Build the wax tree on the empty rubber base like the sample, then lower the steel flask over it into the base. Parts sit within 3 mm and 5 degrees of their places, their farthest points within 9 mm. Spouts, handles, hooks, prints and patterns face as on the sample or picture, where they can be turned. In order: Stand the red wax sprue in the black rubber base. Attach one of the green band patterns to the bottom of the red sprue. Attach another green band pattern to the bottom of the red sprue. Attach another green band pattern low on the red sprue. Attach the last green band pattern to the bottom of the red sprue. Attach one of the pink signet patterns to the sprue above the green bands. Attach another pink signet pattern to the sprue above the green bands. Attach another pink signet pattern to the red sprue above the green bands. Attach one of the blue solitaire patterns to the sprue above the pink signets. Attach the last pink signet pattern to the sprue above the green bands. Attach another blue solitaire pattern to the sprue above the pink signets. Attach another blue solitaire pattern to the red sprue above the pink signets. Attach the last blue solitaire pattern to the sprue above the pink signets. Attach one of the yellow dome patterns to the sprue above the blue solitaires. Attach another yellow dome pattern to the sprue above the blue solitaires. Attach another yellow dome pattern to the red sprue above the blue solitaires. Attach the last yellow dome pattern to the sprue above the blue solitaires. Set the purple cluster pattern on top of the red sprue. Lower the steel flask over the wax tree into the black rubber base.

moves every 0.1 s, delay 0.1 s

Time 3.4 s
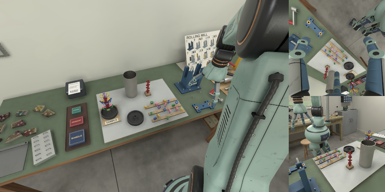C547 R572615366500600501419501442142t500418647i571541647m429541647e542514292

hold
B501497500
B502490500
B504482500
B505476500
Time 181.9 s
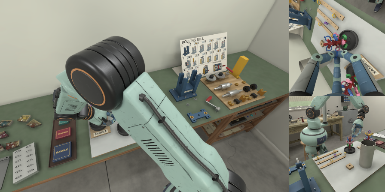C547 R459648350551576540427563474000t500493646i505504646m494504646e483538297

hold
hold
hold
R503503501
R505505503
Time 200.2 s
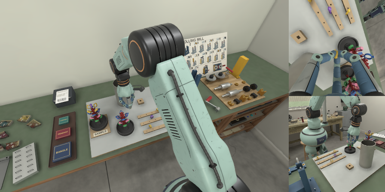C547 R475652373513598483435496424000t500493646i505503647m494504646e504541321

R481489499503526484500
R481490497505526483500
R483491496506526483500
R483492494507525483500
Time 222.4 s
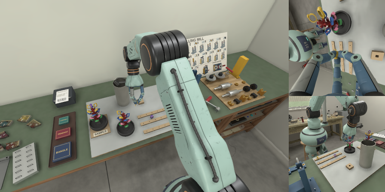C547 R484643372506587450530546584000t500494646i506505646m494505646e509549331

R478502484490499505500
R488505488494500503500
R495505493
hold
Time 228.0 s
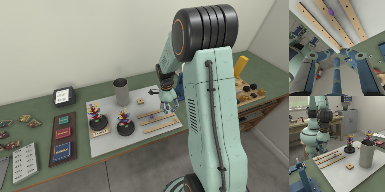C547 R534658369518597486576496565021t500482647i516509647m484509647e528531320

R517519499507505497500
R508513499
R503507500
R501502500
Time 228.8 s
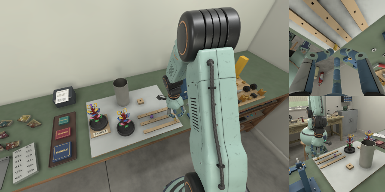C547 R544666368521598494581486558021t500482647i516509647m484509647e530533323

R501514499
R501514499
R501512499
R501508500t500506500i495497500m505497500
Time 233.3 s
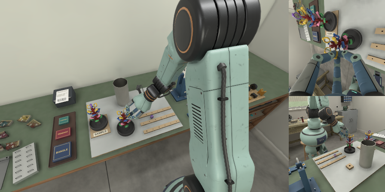C547 R479645351438578490578560481000t500493646i506505646m494504646e525523309

R498505501499503500500
R499506501499504500500
R499506500500504500500
R498508500500504500500
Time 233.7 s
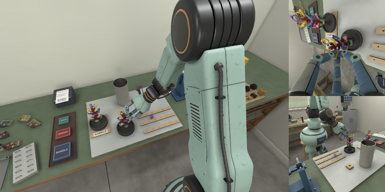C547 R478646352437577491577560477000t500493647i506504646m494504646e525524311

R498509500499503499500
R498509501499502499500
R498508501m510494494
R498504501499497498500
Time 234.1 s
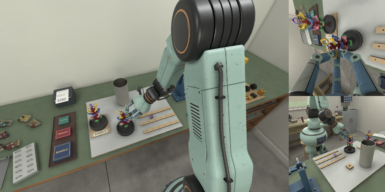C547 R478646352435576494575561474000t500491647i506503646m494504646e525524311

R499500501499494498500
R499499501
R500500501500498499500
R500500500
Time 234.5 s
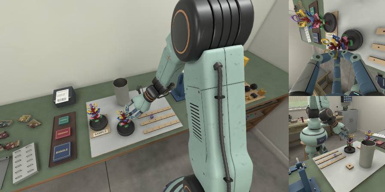C547 R478646352437577490577560478000t500493647i506504646m494504646e525525311

hold
hold
Rt500506497i494496496m506496496
Rt500498499i501500499m499500499
Rt500493500i506503500m494503500
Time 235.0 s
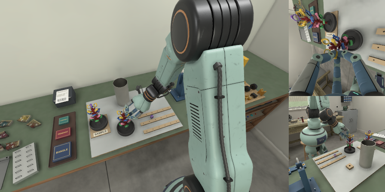C547 R478646352437577490577560478000t500493647i506504646m494504646e525525311

Rt500493500i506503500m494503500
Rt500494500m495502501
Rt500498500i503501501m497501501
hold
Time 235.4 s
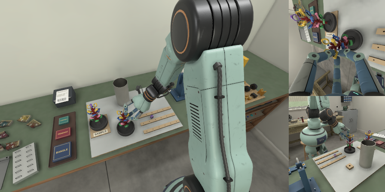C547 R478646352437577490577560478012t500485646i512507646m488507646e525525311

Rt500499500i502501500m497501500
R501500500
R502499499t500497500i503502500m496502500
R502498499
R502497499
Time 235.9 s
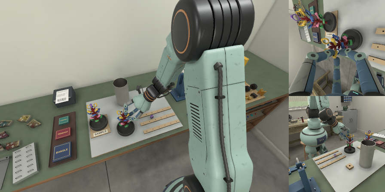C547 R478646352437577490577560478018t500483646i514508646m485508646e525525311

R503495499
R505493499
R506492498
R507491498499501500500t500498500i502501500m499501500
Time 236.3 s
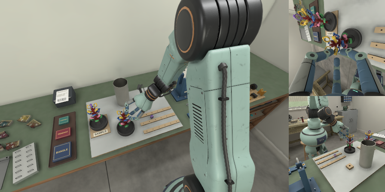C547 R480644351437577490577560478020t500482646i516509647m484509647e526523309

R511493500497503498500
R516496503494506495500
R519501507489511492500
R520507511486515490500
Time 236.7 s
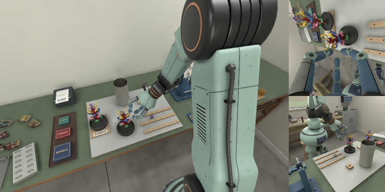C547 R485641352439579489578556472023t500480646i517510647m483510647e528521306

R519511514485518489500
R519513515484519487500
R519515515485519487500
R518516515486520486500
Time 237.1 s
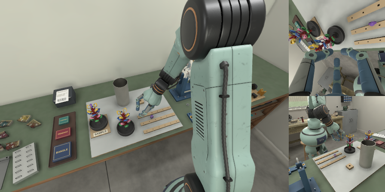C547 R495646358451586484573530438024t500480646i518510647m483510647e529524311

R517517515487520486500
R517518515487521486500
R516520516488521486500
R516522516489521485500
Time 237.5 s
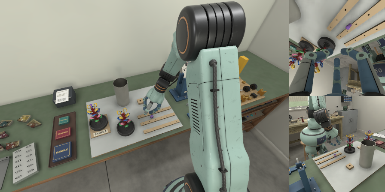C547 R502652363462590480556506417024t500480646i518510647m483510647e529530319

R514522514491519487500
R512522512493516488500
R508519508496511492500
R504515505498507495500
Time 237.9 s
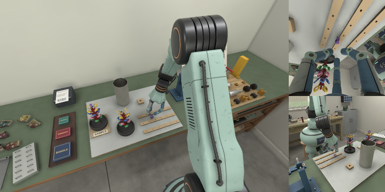C547 R509663370474594476528483405024t500480646i518510647m483510647e528538327

R502508502
R501503500
R500501499500500500500
R500500500
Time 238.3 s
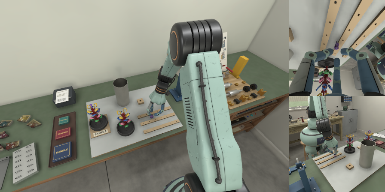C547 R510666371476594476523481405024t500480646i518510647m483510647e528541330

R500501500
R502506500500499500500
R503512499
R502515499500499500500
R499513499
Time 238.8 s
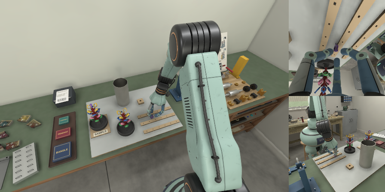C547 R510668371476594475524481405024t500480646i518510647m483510647e528542332

R498511499
R499509498t500505500i495497500m504498500
R499506498
R499504498m504497500
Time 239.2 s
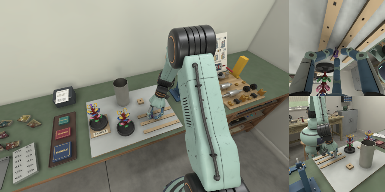C547 R510674370476594475524481405023t500481646i517510647m483510647e528545334

Rt500505500i495497500m505497500
Rt500505500i495497500
Ri495497500m505497500
Rt500505500i495497500m505497500
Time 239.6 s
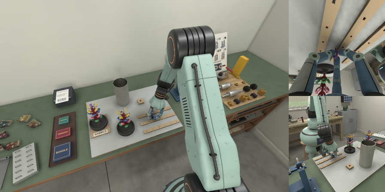C547 R510675370476594475525481405011t500487647i512507647m488507647e527546334

R500496500t500505500i495497500m505497500
R500492500t500505500i495497499m505497499
R500488500t500502499i496498498m504498498
R500485500t500505496i493495494m508495494
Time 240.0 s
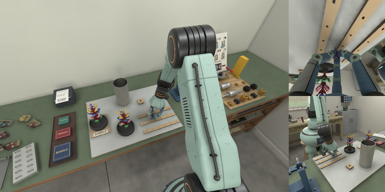C547 R510674370476594475524481405002t500491648i507504648m492505648e527545333

R500485500t500508494i489493492m511493492
R500487500
R500492500t500508496i489494493m511493493
hold
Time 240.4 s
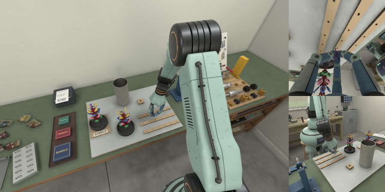C547 R510668370476594475524481405000t500492646i506503646m494504646e528541330

hold
R497491499499495499500
R492481498497489498500
R485476497496481497500
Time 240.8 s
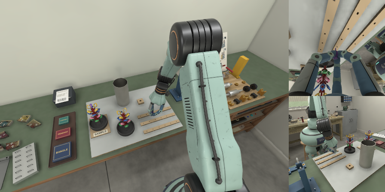C547 R509665369478594474527480406000t500492646i506503646m494504646e527540329

R480475495495475496500
R477476494494472497500
R476477493494471498500
R476478493494470500500
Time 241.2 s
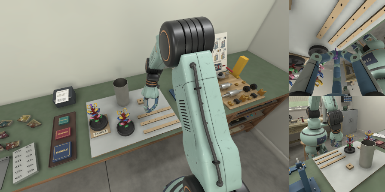C547 R502654367493593463556473422000t500492646i505503646m494504646e520539327

R476480493494470502500
R476481492495470503500
R476482492496470504500
R476482491496471505500
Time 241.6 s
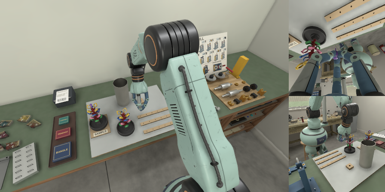C547 R492645364511589457585469457000t500492646i505503646m494504646e512540324

R475483491497470505500
R476485491499471505500
R477486491500472506500
R480489492500475506500
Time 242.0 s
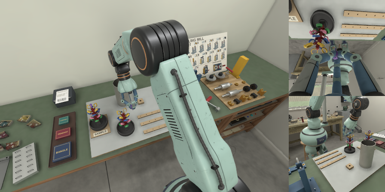C547 R483639360522589460596473495000t500492646i505503646m494504646e505538319

R483492493501477505500
R485495494502480504500
R486497494502482503500
R490502495502486502500
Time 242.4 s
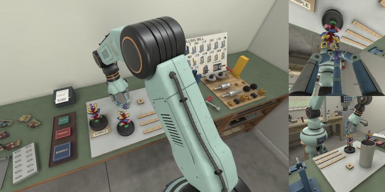C547 R474634357529591471593480531000t500492646i505503646m494504646e501535313

R493506496502490502500
R496505498501495501500
hold
hold
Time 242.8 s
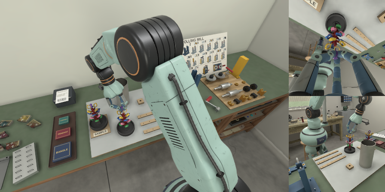C547 R470635355531593480586482548000t500492646i505503646m494504646e500534310

hold
R501504499500500501500
R501508497
R500509498
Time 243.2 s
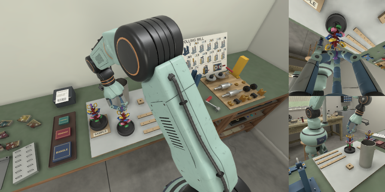C547 R470637355530593480586483548000t500492646i505503646m494504646e500534310

R500507499
R500506500
R500507501500501501500
R501509501500502501500
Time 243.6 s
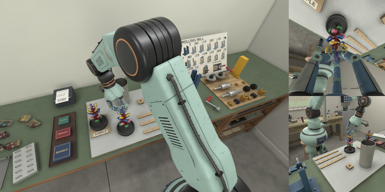C547 R470639355530593480586483548000t500492646i505504646m494504646e499534311

R501509501
R500507500500501500500
R500506500
R501502500
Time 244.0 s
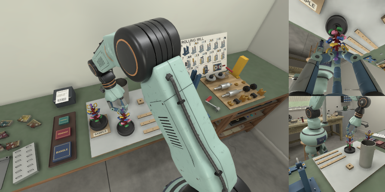C547 R470641355528594479587484546000t500494644i505505646m494505646e499535312

R501498500
hold
R500499500
hold
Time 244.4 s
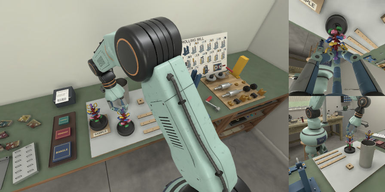C547 R471640355529594479587484546000t500493646i505504646m494504646e500535311

hold
hold
R499500499500499500500
hold
R499500499501499500500
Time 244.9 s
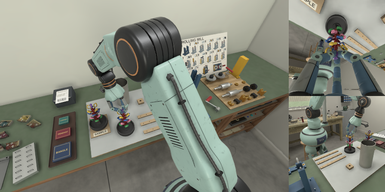C547 R470640355529594479587483547000t500493646i505504646m494504646e499535311

R500499500
hold
hold
R500500500
hold
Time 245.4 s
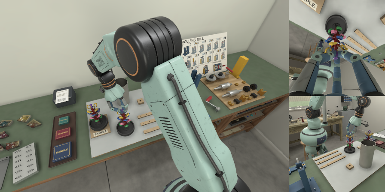C547 R470640355529594480587483547000t500492646i506504646m494504646e499534311

Rm510493494
R500499500t500503498i494496496m506496496
R501498500t500498500i501500499m499500499
Rt500490500i509505500m491504500
Rt500490501i510505501m491505501
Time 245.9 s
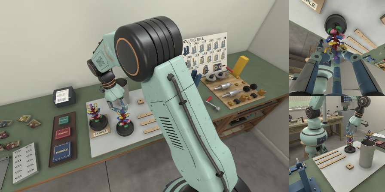C547 R470640355529594480587483547000t500491646i506504646m493504646e500534310

R500499501t500491501m492504501
hold
R500500500t500499500
Rt500499500i502502500m498501500
R499499499m498501500
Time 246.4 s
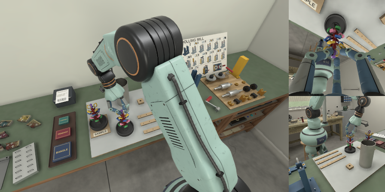C547 R470639355529594480587483547021t500481647i516508647m484509647e500534311

R499497499
R499494500
R499491500
R498488499
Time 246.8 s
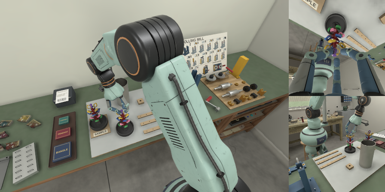C547 R470637355529594480587483547024t500480647i517510647m483510647e500533310

R498485500t500495500i505503500m495503500
R499484505t500483500i515508500m485509500
R498483512501500502500t500472500i525514500m475514500
R496484524503500504500t500465500i532518500m469518500
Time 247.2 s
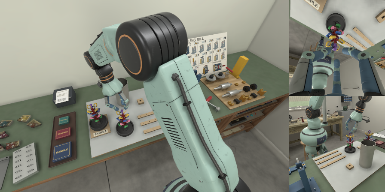C547 R469631356529594481587483547042t500470647i525514647m475514647e501532309

R495486536504500506500t500474499
R494491543505500507500
R493494546506500508500
R493497547506500508500
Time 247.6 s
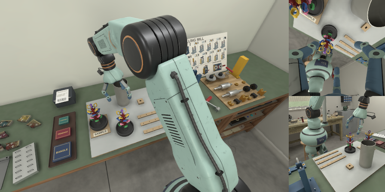C547 R467625372519597487588489546104t500440647i552530647m449529647e502534313

R493500547506500508500
R493504548506500509500
R493507545506500508500
R494510540506500507500
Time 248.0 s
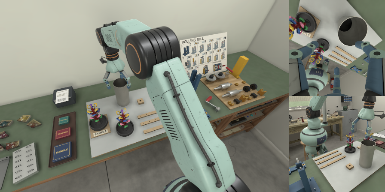C547 R464625390509599494589495545105t500439646i553530647m448530647e502543322

R495512533505499506500
R496514521503500504500
R498513512502500502500
R499508505
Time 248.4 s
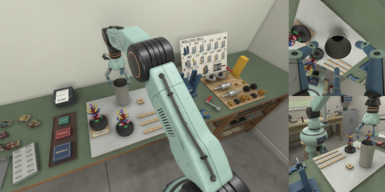C547 R461631405501600500589500545106t500439646i553530647m448530647e502552329

hold
hold
hold
hold
hold
